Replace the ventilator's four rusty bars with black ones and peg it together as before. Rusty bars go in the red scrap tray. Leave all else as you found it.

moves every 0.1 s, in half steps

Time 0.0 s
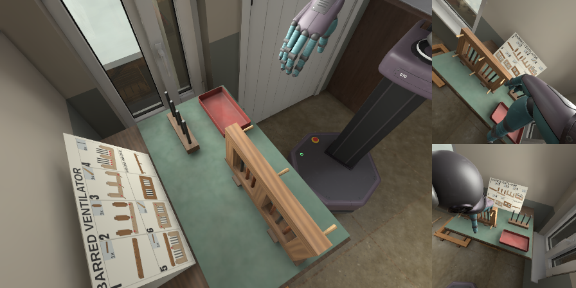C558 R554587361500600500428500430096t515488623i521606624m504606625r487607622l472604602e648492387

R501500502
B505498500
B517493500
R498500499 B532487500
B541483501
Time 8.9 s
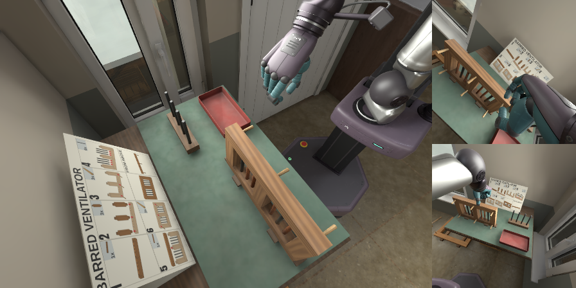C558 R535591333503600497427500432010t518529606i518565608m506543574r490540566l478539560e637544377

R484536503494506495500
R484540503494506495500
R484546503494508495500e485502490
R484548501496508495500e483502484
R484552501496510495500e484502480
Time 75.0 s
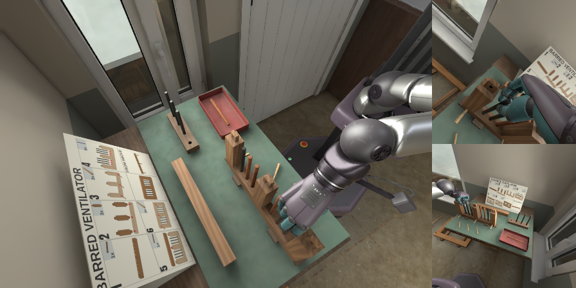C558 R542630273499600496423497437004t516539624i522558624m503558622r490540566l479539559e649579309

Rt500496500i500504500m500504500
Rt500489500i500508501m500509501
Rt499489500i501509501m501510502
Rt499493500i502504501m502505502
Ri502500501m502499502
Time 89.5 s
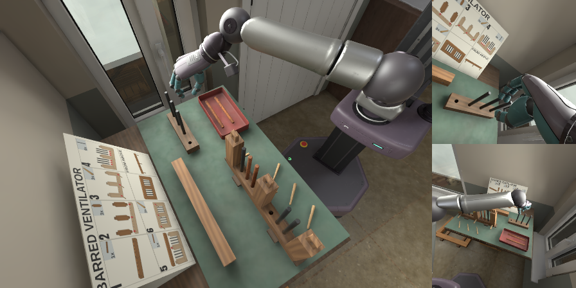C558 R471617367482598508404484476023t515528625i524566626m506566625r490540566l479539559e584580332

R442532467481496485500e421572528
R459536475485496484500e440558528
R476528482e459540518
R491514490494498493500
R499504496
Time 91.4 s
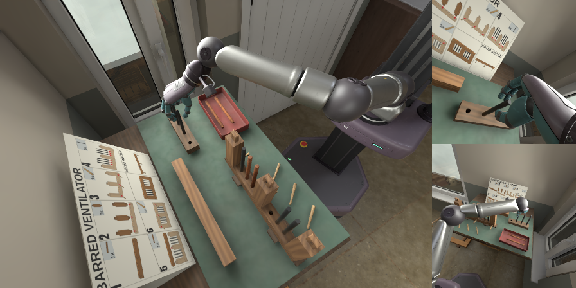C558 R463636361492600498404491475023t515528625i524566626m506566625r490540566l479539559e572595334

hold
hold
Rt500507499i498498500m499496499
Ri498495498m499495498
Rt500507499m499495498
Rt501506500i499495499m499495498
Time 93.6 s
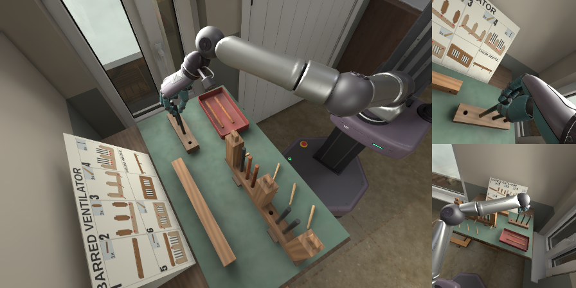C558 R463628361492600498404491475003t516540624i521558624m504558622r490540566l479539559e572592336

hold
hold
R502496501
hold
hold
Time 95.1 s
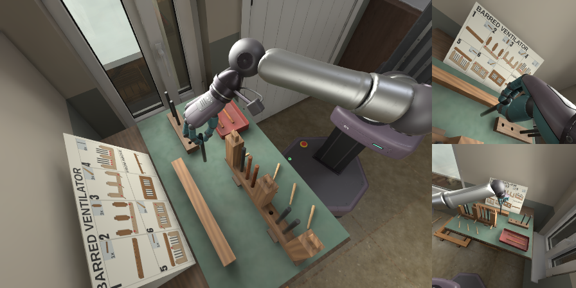C558 R487619324493600496409492459003t516540624i521558624m504558622r490540566l479539559e598584316

R578498381501480498500e576496461
R578498381501482498500e575500465
R578496381499482498500e572502468
R578496381499482498500e569504473
R578498383499480498500e566504476
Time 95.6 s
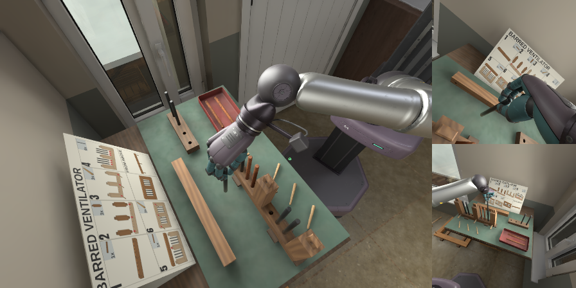C558 R504619298495600495416493447003t516540624i521558624m504558622r490540566l479539560e614584308

R579498387499480498500e567504480
R588498409499482498500e574500482
R597498440499486498500e584496488
R601500483
R596502515
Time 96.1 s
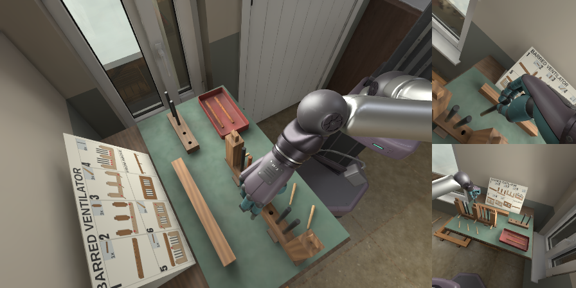C558 R522619281496600495422494437003t516540624i521558624m504558622r490540566l479539559e631584305

R582512532
R565520535e564494506
R540520524
hold
hold
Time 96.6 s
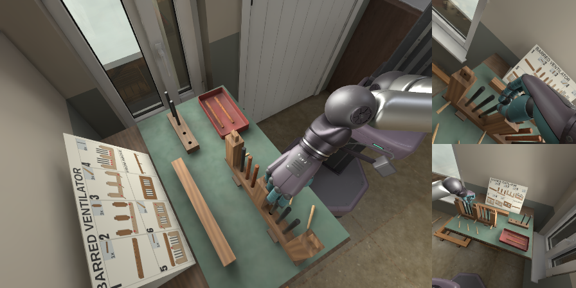C558 R535623286496600495423494437003t516540624i521558624m504558622r490540566l479539559e643582306

hold
hold
hold
R499498504
R499502504
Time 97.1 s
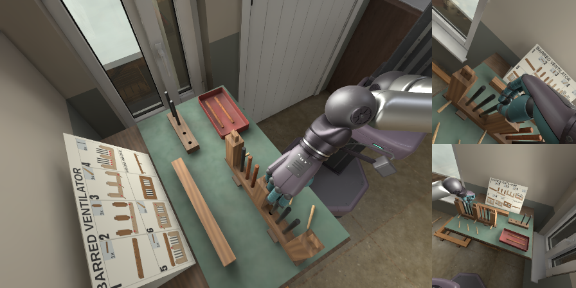C558 R535623286496600495423494437003t516540624i521558624m504558622r490540566l479539559e643582306

R500508506
R500514506
R501516504
R501516504
R501514504
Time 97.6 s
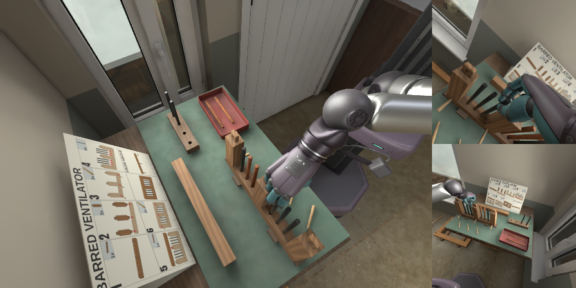C558 R535626286496600495423494437003t516540624i521558624m504558622r490540566l479539559e644582306

R499510504
hold
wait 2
R501498502
hold
hold
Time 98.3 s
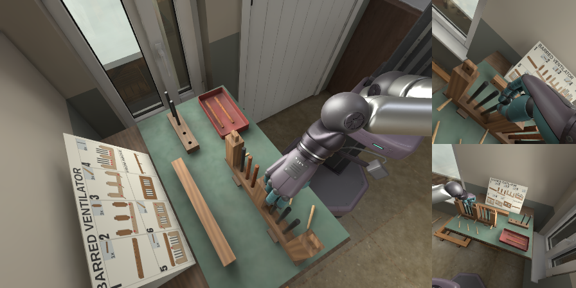C558 R535627286496600495423494437003t516540624i521558624m504558622r490540566l479539559e644583306

R499498504
hold
hold
hold
hold
R499502502
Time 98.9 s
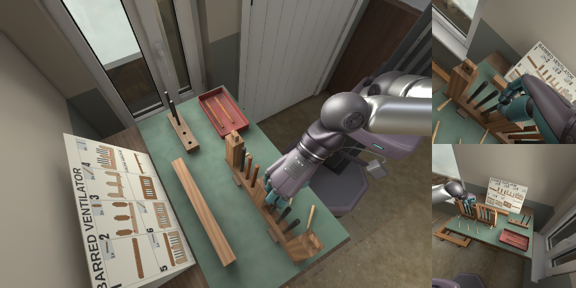C558 R535627286496600495423494437003t516540624i521558624m504558622r490540566l479539559e643582306

R498508501
R498512501
R498512501
R498508501
hold
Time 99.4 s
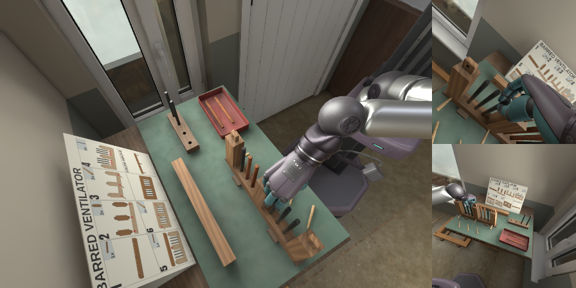C558 R534630286496600495423494437003t516540624i521558624m504558622r490540566l479539559e643583305

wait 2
Rt500504499i500498500m500497499
Rt499500500i500500501m500499500
R501498504t500498500i500502500m500502500
Rt500496500i500504500m500504500
Rt500490500i500507500m500508501
Rt499489500i501508501m501510502
Rt499492500i502503501m502505502
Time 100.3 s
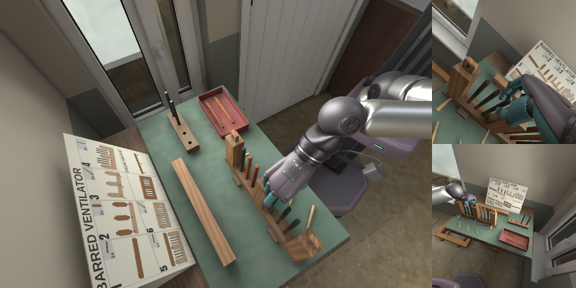C558 R534630286496600495423494437019t516531624i522565625m504566623r490540566l479539560e643583305

Rt499497500m502499501
R501484502501500502500i501499500m502497501e501502498
R501462502e502498501
R501440502501500504500e504492505
R501428504500500506500e503486510
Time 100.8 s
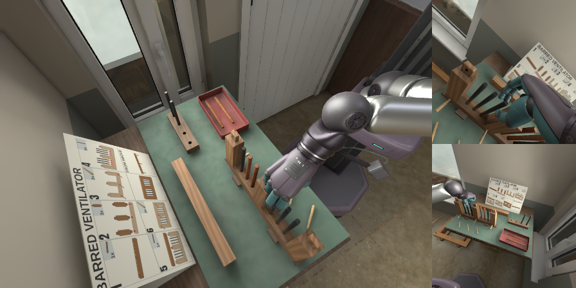C558 R534625286495600495423493437022t515528624i523565625m506566625r490540566l479539559e644583306

R494428514e495482512
R481438535501500504500e482478516
R466456560501500502500e463474517
R452474583e450472521
R446496593e443474519
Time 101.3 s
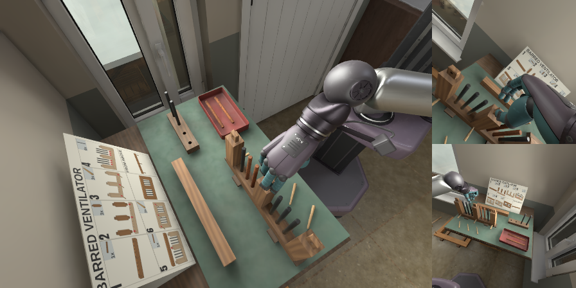C558 R530613294492600496423491437022t515528624i523565625m506565625r490540566l479539559e639578309

R450518592e445480518
R463526573e458488512
R480520545
hold
hold
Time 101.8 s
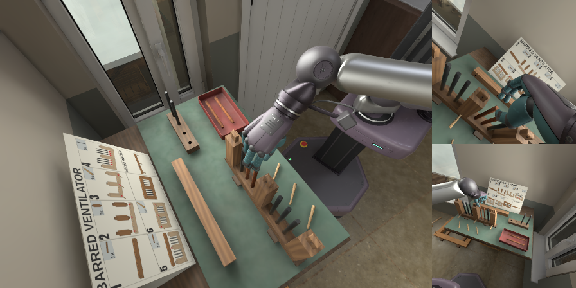C558 R523617307492600496423491437022t515528624i523565625m506565625r490540566l479539559e631575312

hold
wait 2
R499524502
R499548502
R499568502e498518486
R501568502e497520484
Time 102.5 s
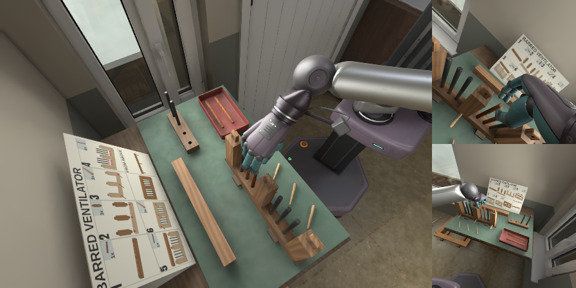C558 R522623307492600496423491437022t515528624i523565625m506565625r490540566l479539559e631576311

R501550502
R501526504
hold
hold
hold
Rt500504500i498498500m499497500
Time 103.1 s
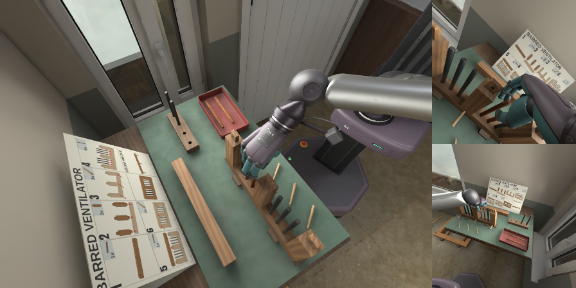C558 R522630307492600496423491437022t515528624i523565625m506565625r490540566l479539559e631578309

Rt500506500i498496499m499495498
Rt500506500i499495499m499495498
Rt500506500i500495499m499495498
Rt501507499i500496499m499495498
Rt501508499i500496499
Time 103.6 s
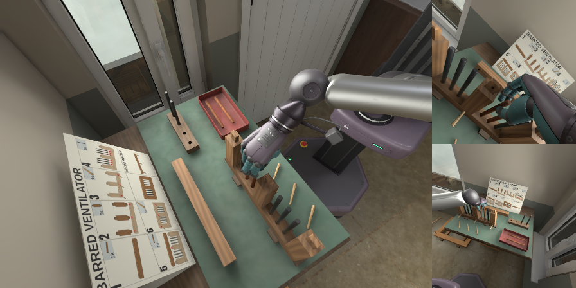C558 R522630307492600496423491437008t516536624i522559624m505559623r490540566l479539559e631578309

Rt501509498i499496499m499495498
Rt501510497i499496499m500495498
Rt500510497
Rt500510497m500495498
hold
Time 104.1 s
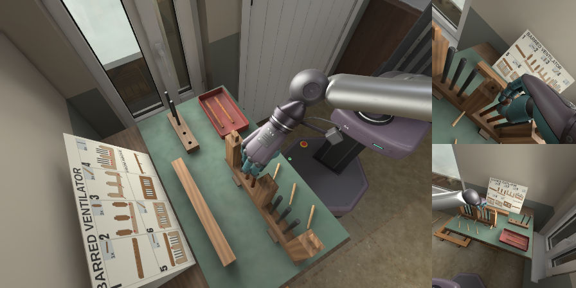C558 R522630307492600496423491437003t516540624i521558624m504557622r490540566l479539559e631578309

Ri500496499m501495498
hold
hold
R501496502
R501492502
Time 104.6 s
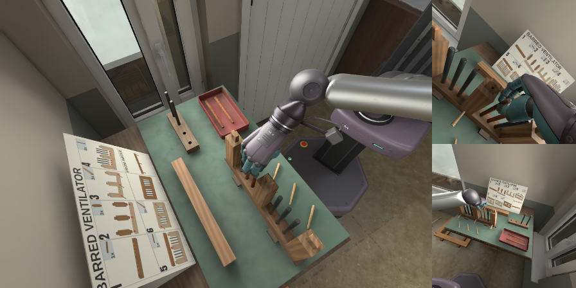C558 R522630307492600496423491437003t517540624i522558624m504557623r490540566l479539559e631578309

R501480502
R499470502
R499462502
R501462502
R501470504
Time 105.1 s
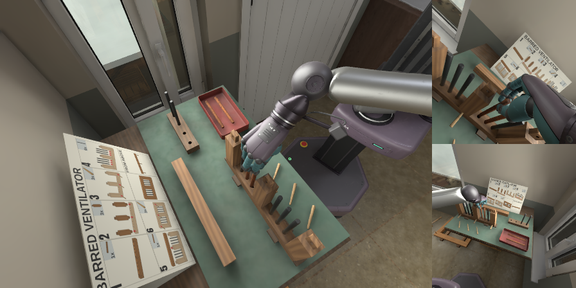C558 R522624307492600496423491437003t517540624i522558624m504557623r490540566l479539560e631576310

hold
hold
hold
hold
R531496520500512500500e535508492
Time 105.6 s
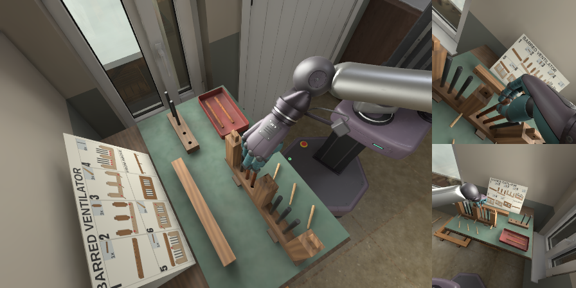C558 R522622307492600496423491437003t517540624i522558624m504557623r490540566l479539559e631576311

R559494539498524501500e569512488
R576492561498532501500e585514490
R566490576498534499500e569510494
R528492594498526499500e521494506
R489496610499514498500e470474519
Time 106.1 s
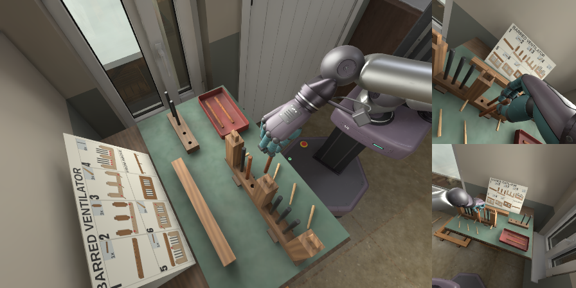C558 R534621318491600496412490453003t517540624i522558624m504557623r490540566l479539559e644577310

R458498619e430460531
R444500621e412456541
R439500620e405460547
R439498618e403466552
R437498619e399472555
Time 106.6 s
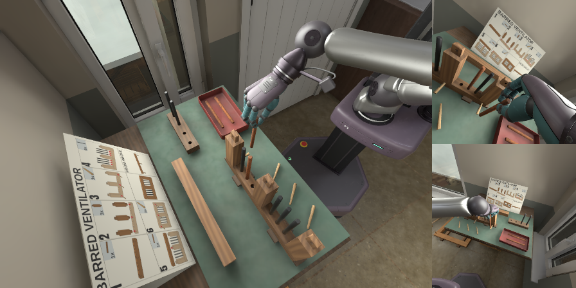C558 R523621343492600496411491455003t517540624i522558624m504557623r490540566l479539559e627569318

R437498619e400478557
R437498619e399484559
R439498618e399490561
R439498618e398498565
R439500618e399506567
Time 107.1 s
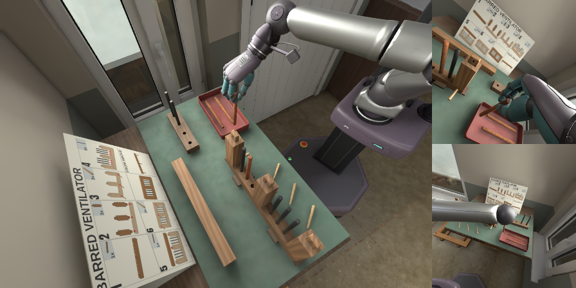C558 R510621367493600496411492455003t517540624i522558624m504557623r490540566l479539559e605566331

R437500619e400514571
R439500618e401520575
R439498618e405526580
R439498618e408530585
R439500618e414534592
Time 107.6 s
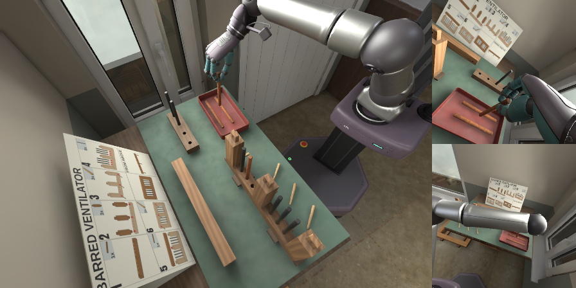C558 R496622392493600496411492455003t517540624i522558624m504557623r490540566l479539559e584570347

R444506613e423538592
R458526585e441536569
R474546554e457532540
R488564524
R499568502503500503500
